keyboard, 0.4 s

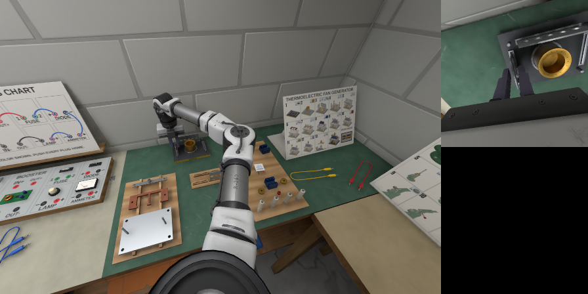R -221 536 580, 0 100 0, 96 0 27, 16. Base. Camera 593, 0 69 72, 100 0 0

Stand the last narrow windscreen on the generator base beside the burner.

> d1 r12
